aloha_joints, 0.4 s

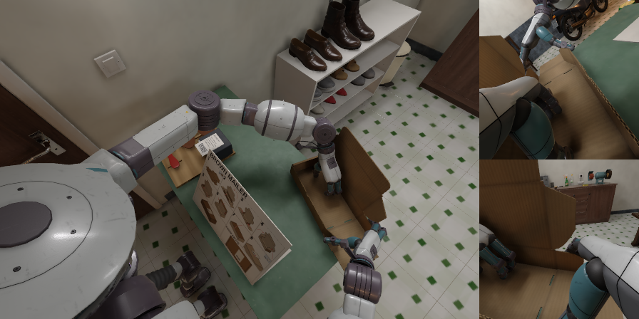R joints 40 53 -19 118 42 -55 67, 697 -266 845, 18 55 -82, 95 -31 0, 119, tips 21 -33 140, 30 150 138, 6 152 139. L joints 105 21 -91 70 114 -61 -64, 783 -72 823, 0 -1 -100, 22 98 0, 68, tips 22 -14 153, 30 -102 155, 6 -102 154. Torso joints 422. Base. Camera 308 -216 1735, 26 44 -86, 79 -61 -7
[1.838, 0.360, -1.582, 1.215, 1.985, -1.061, -1.125, 0.57, 0.022, -0.014, 0.153, 0.030, -0.102, 0.155, 0.006, -0.102, 0.154, 0.693, 0.928, -0.332, 2.056, 0.732, -0.954, 1.177, 1.00, 0.021, -0.033, 0.140, 0.030, 0.150, 0.138, 0.006, 0.152, 0.139, 0.422, 0.000, 0.000, 0.000]

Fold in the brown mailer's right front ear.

[1.823, 0.352, -1.588, 1.197, 1.981, -1.057, -1.141, 0.58, 0.022, -0.015, 0.153, 0.030, -0.104, 0.156, 0.006, -0.105, 0.155, 0.742, 0.864, -0.371, 2.047, 0.677, -1.002, 1.193, 1.00, 0.022, -0.033, 0.140, 0.030, 0.150, 0.138, 0.006, 0.152, 0.139, 0.422, 0.000, 0.000, 0.000]
